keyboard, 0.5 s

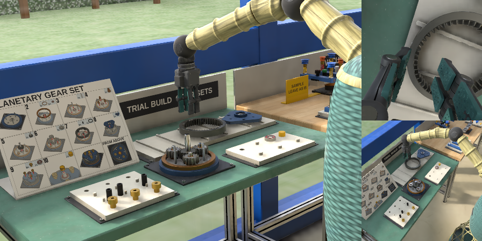R 2 511 1911, 1 100 -1, 66 -1 -76, 42. Camera 615, -2 28 96, 100 6 0

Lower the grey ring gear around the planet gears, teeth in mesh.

> f11 w15 e2
